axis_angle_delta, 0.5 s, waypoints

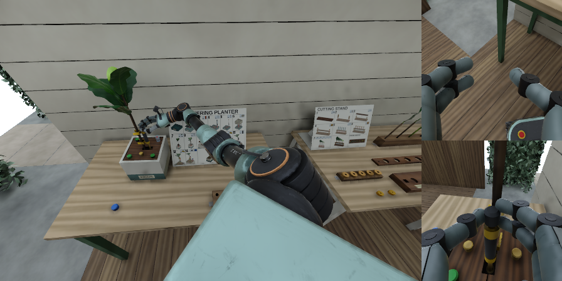R 729 -372 1117, 67 69 -28, 73 -68 8, 10, tips 0 -14 144, 12 12 146, -12 13 146. L 307 243 955, 78 -6 -63, -17 -98 -11, 42, tips 0 30 146, 12 -29 147, -12 -29 146. Base. Head -56 43. Camera 96 -68 1601, 41 -60 -69, -83 -56 0

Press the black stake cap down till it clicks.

right position: 0.0 0.0 0.2; rotation: -0.15 0.99 -0.01 0.5; gripper: 0.0; thumb: 0.0 1.0 -0.4; index: 0.0 -0.9 -0.3; middle: 0.0 -1.0 -0.4
left position: 0.0 0.0 0.0; rotation: 0.24 0.22 -0.95 0.5; gripper: 4.2; thumb: 0.0 0.0 0.0; index: 0.0 0.0 0.0; middle: 0.0 0.0 0.0
base: 0.0 0.0 0.0
head: 0.7 -0.1
